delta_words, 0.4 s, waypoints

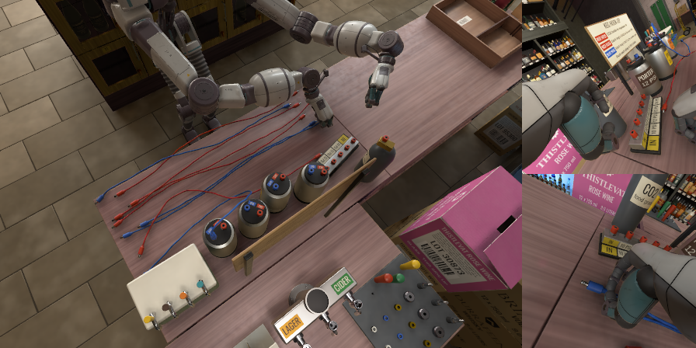R 341 1172 793, 13 99 6, 49 -1 -87, 0, tips 25 48 134, 29 65 135, 9 54 83. L 492 990 760, -11 88 -45, 22 47 86, 10, tips 24 -36 133, 26 -80 135, 8 -54 93. Base. Camera 1184, 4 91 40, 100 -4 0

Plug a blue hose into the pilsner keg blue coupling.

R left 7 up 47 near 4 tipaway 0t501509495i501492496m500501496 L right 0 close 1t500500499i500500500m500500500 B500500500
